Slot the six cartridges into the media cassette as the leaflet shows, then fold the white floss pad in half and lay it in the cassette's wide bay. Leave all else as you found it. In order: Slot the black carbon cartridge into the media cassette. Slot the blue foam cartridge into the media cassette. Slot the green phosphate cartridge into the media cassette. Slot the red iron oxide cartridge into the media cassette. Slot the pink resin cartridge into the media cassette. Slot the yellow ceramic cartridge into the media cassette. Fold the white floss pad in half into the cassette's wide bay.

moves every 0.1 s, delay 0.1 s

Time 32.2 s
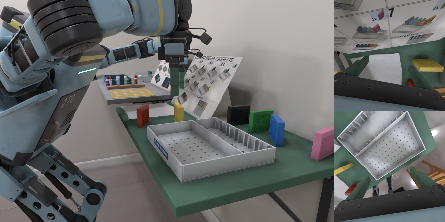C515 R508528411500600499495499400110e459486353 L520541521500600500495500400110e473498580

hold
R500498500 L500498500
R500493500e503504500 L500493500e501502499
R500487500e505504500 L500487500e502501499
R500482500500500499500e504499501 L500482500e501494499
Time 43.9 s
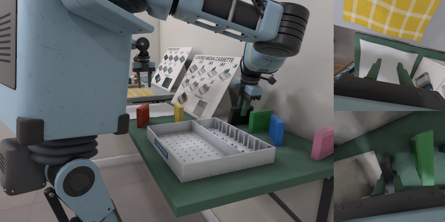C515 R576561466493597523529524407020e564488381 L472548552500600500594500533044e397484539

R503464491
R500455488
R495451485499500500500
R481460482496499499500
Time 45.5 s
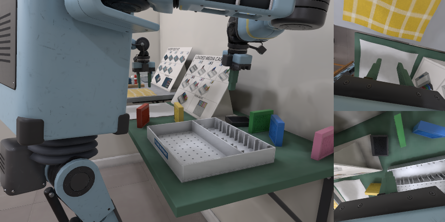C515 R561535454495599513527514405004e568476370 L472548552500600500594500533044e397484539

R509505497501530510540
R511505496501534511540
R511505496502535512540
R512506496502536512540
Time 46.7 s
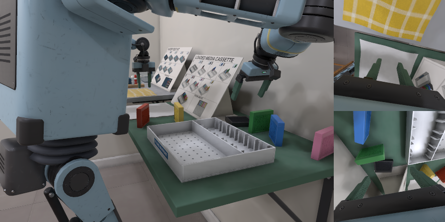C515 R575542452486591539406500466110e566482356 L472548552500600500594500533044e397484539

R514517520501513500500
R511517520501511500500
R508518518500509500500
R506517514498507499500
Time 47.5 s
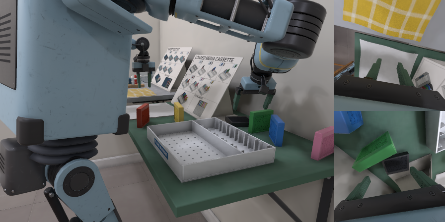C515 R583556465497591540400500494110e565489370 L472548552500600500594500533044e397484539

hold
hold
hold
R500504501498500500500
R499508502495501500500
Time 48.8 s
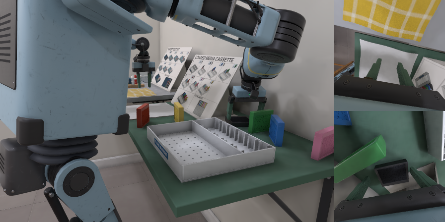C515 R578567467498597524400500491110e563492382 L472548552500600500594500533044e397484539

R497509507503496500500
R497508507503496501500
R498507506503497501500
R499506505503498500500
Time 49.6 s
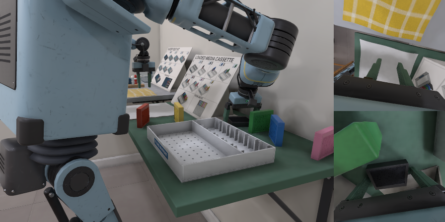C515 R576572471495595529402500483110e561496384 L472548552500600500594500533044e397484539

R500500500500500500460
R500500500500500500460
R500500500500500500460
R500500500500500500460
R500500500500500500490
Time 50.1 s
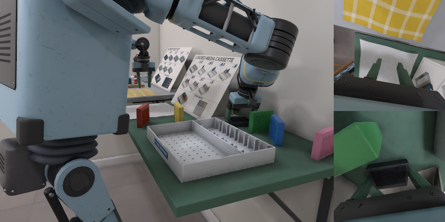C515 R576572471495595529402500483093e561496384 L472548552500600500594500533044e397484539

R500500500500500500490
R502497500501500500490
R507492501502501501500
R510487502503502501500
R510486501503503501500
R509484499506504501500
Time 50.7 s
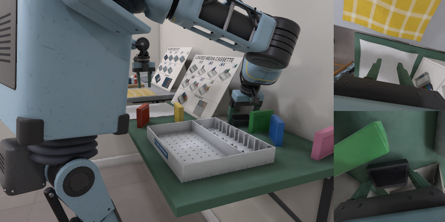C515 R578569472495595532401500484093e561495383 L472548552500600500594500533044e397484539

R508481498511505501500
R506478497514504502500
R503474496515501502500
R501472495513497502500
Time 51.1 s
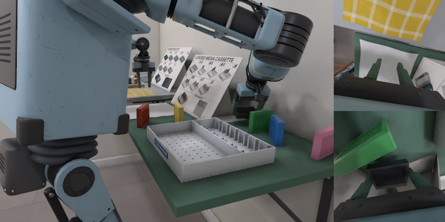C515 R582561471496589546400500491093e563493374 L472548552500600500594500533044e397484539

R500470494510495501500
R498471488505494501500
R496474480501493500500
R490480472497492499500e503483476
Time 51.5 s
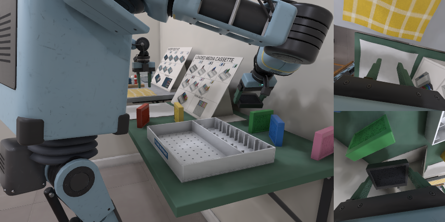C515 R581548468491581558401500484093e564490363 L472548552500600500594500533044e397484539

R481488467494492499500
R472496466493493499500
R465503467492494498500
R460507469491495497500
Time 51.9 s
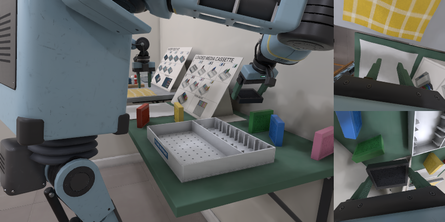C515 R573542454486585551404500473093e565484352 L472548552500600500594500533044e397484539

R457509472491496497500
R456510473491496497500
R455511473490496497500
R455511475491496498500
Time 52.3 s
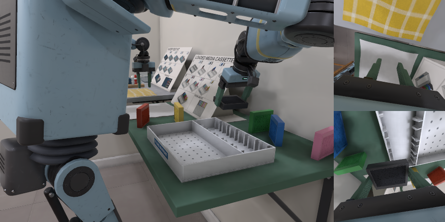C515 R555546442488591539406501467093e563483345 L472548552500600500594500533044e397484539

R456511476492496498500e499502500
R456511479495497498500e499504501
R456512483
R457513485499500501500
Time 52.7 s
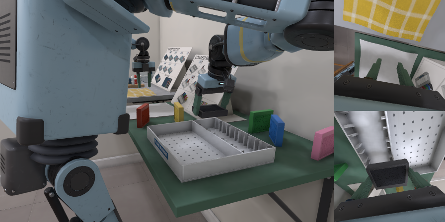C515 R535550432489595528408501462093e563484344 L472547552500600500594500533044e397483539

R458512487
R465516489
R476521492
R485525495
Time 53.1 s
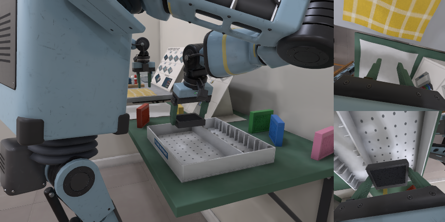C515 R517557426489596527408500462093e561491345 L472548552500600500594500533044e397484539

R492527497
R496523499
R498516499e499505503
R499511499e499503503
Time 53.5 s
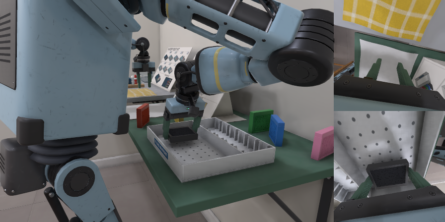C515 R512568425488596527408500462093e559498346 L472548552500600500594500533044e397484539

R500508500e499503502
R500506500e499502501
R500503500e499502501
Re499501500
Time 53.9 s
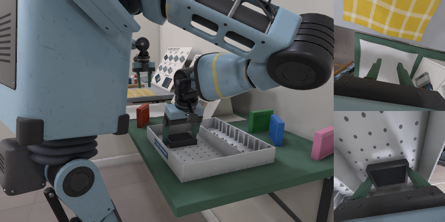C515 R512571424488596527408500462093e559499347 L472548552500600500594500533044e397484539

hold
hold
R500500500
hold
hold
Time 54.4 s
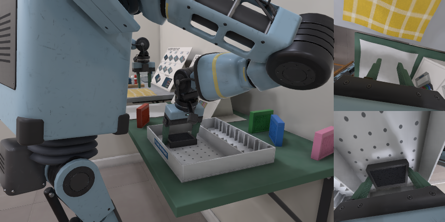C515 R512571424488596527408500462093e558499347 L472548552500600500594500533044e397484539

hold
R500500500500500500514
hold
hold
hold
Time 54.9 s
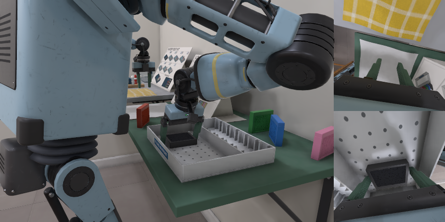C515 R512571424488596527408500462107e558499347 L472548552500600500594500533044e397484539

R500500500499501500500
R500499500496503498500
R501498500491504496500
R500498501486504495500
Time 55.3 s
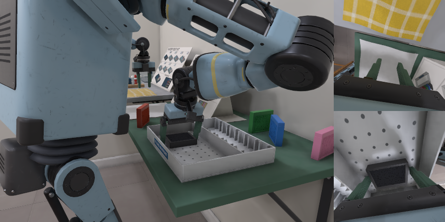C515 R512571424491597523407500464107e559500348 L472548552500600500594500533044e397484539

R499499502482504493500
R499499503479502492500
R499499503477501492500
R498499504477500492500
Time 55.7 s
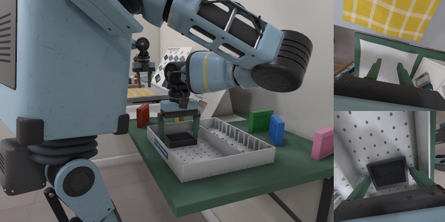C515 R512570425502600495405500469107e559504365 L472548552500600500594500533044e397484539

R498499504477500492500e490502555
R498499503476500492500e490493556
R498499504477499493500e488488555
R498499504479500493500e486486550
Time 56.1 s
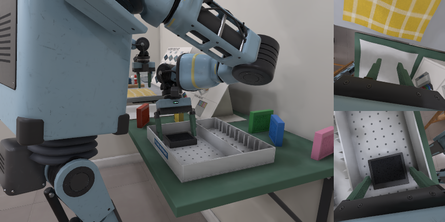C515 R511570427513591461405500469107e555505390 L472548552500600500594500533044e397484539

R499500502482500494500e486487541
R500500502487500495500e488491528
R500501501492500497500
hold
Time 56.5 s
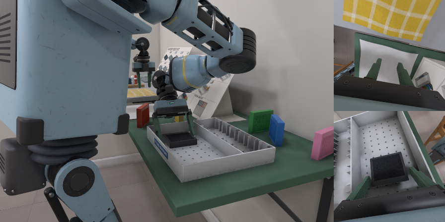C515 R511570428520578440405500469107e549499408 L472548552500600500594500533044e397484539

hold
hold
R499500500500500500460
R499500500500500500460
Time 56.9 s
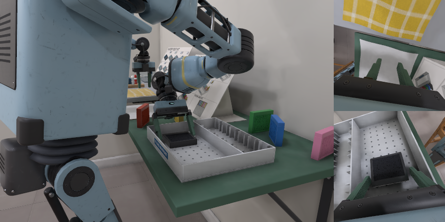C515 R511570428520576439405500469107e548500409 L472548552500600500594500533044e397484539

R500500500500500500460
R500500500500500500490
R500500500501500500490
R500494501502500501490e505489502
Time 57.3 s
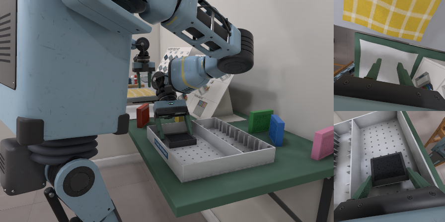C515 R511570428520576439405500469091e548500409 L472548552500600500594500533044e397484539

R500486501504500502500e509483501
R502479503509500503500
R505477505516500505500
R507475507522500507500
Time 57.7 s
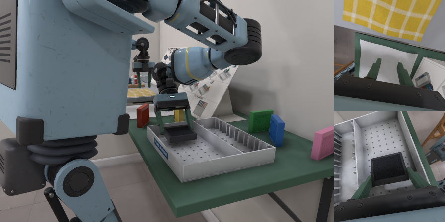C515 R511563429518584448405500468091e552494408 L472548552500600500594500533044e397484539

R509475509525500509500
R509474510527500510500
R510474511527500510500
R513478512527500510500
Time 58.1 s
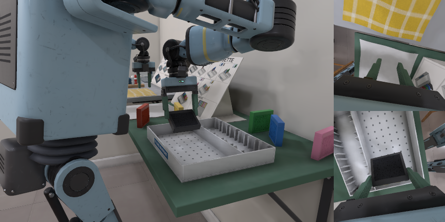C515 R515552433505599485405500468091e563485390 L472548552500600500594500533044e397484539

R516482513527500510500
R520487515528500510500
R524492516528500510500e497496437
R527495517527499510500e493496443
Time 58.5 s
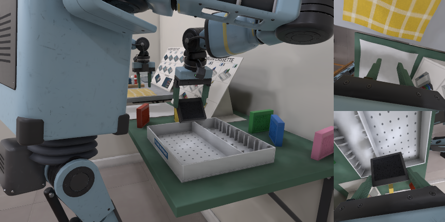C515 R523545439491596526405500468091e567481362 L472548552500600500594500533044e397484539

R529497517527499510500e490498451
R529497516527500510500
R526497514525500509500
R520498510518500506500
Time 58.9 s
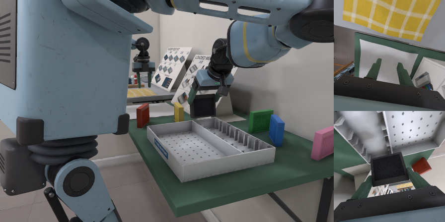C515 R535543446478576562406499466091e563480341 L472548552500600500594500533044e397484539

R514501507511501504500
R507503504506501502500
R502504501
hold
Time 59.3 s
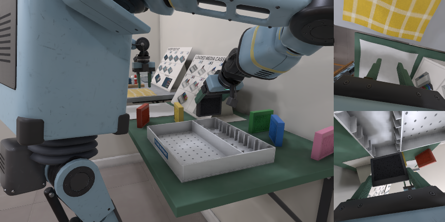C515 R540543448475564573406500467091e561481337 L472548552500600500594500533044e397484539

R500501500
hold
hold
R500504499499499500500
R499508499498499500500
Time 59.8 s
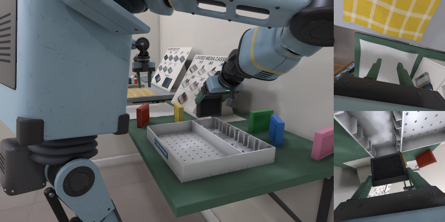C515 R540544448475564572406500467091e561482337 L472548552500600500594500533044e397484539

R499510500
R500510500
R500509499
R500509499
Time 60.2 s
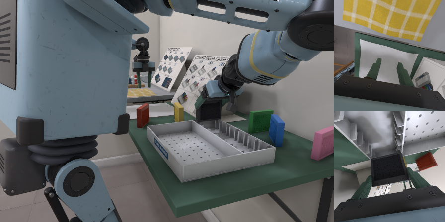C515 R540548448474565571406500466091e561483338 L472548552500600500594500533044e397484539

R500513500
R500516501
R500517500
R500514500
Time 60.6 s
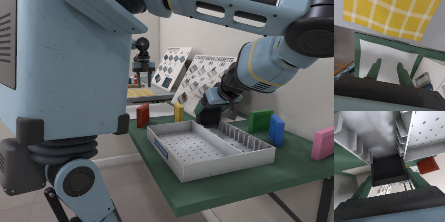C515 R540554448474565571406500466091e561486339 L472548552500600500594500533044e397484539

R501510500
R501507500e501500504
hold
hold
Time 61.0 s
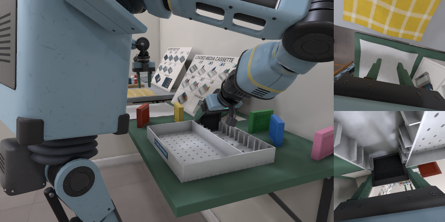C515 R540559448474565571406500466091e561487341 L472547552500600500594500533044e397484539

hold
hold
R500500500500500500513
hold
hold
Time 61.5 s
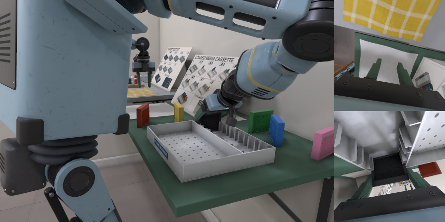C515 R540558448474565571406500466095e561487341 L472548552500600500594500533044e397484539

hold
R500499499
R500491497
R502482495
R505471491
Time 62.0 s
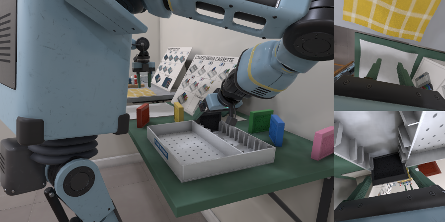C515 R540557448474566571406500466104e561486340 L472548552500600500594500533044e397484539

R510466488498501500500
R527475485489506499500
R544488483479512498500
R556496482473516498500
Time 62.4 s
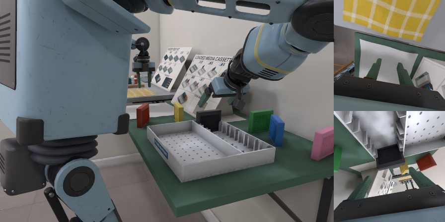C515 R546545442478571567405498470104e560479333 L472547552500600500594500533044e397484539

R561500481470517498500e510488520
R562501479469517497500e512489528
R561500479469517497500e512491533
R556500480472516497500e510493536
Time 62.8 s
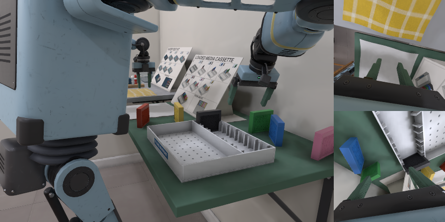C515 R572544433493593535400494497104e564474340 L472548552500600500594500533044e397484539

R548502483476514497500
R531507490484509498500
R513514495492504499500
R504512498
